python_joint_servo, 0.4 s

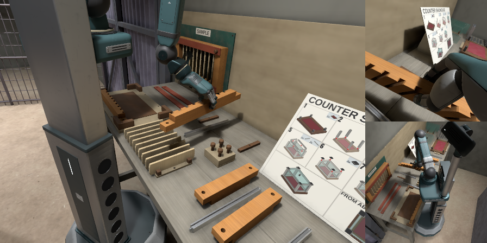R joints 74 48 140 -53 41, 209 -393 155, 44 -13 -89, -26 -97 1, 26, tips 15 26 124, 19 67 125, 5 67 125. Torso joints 870. Base. Camera -468 -692 482, 75 45 -49, 53 -85 3
arm.servo_j([1.288, 0.830, 2.449, -0.927, 0.708])
arm.gripper.move(0.026)
arm.move_thumb(0.015, 0.026, 0.124)
arm.move_index(0.019, 0.067, 0.125)
arm.move_middle(0.005, 0.067, 0.125)
torso.move(0.870)
base.move(0.000, 0.000, 0.000)

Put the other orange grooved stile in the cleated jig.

arm.servo_j([1.257, 0.844, 2.500, -0.992, 0.717])
arm.gripper.move(0.011)
arm.move_thumb(0.018, 0.061, 0.109)
arm.move_index(0.020, 0.043, 0.116)
arm.move_middle(0.005, 0.053, 0.120)
